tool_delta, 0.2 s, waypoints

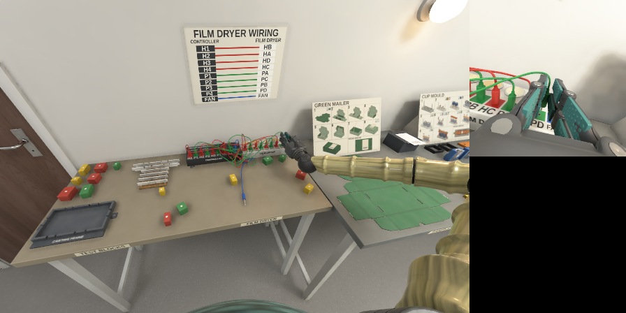R 267 510 819, -24 3 97, 97 0 24, 13. Base. Head -17 38. Camera 614, 0 61 79, 100 0 0

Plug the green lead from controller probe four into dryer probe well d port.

R499500501500500500487 B500500500
